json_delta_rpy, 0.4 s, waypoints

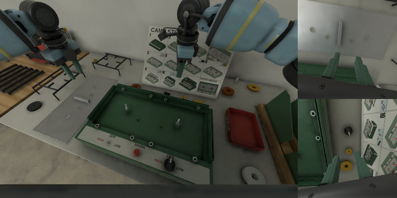R 589 -127 1032, 1 -1 -100, 99 -14 1, 32. L 593 316 1019, 1 -2 -100, 92 -40 2, 33. Base. Head 0 49. Camera 186 -1 1320, 66 0 -76, 0 -100 0

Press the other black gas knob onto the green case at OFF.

{"right": {"position": {"x": 0.3, "y": 0.4, "z": -0.1}}, "left": {"position": {"x": 0.3, "y": 0.5, "z": -0.3}, "rotation": {"roll": 0.0, "pitch": 0.1, "yaw": 0.0}}, "base": {"forward": 9.1, "left": -19.9, "turn_left": 4.3}, "head": {"pan": 0.1, "tilt": 0.0}}
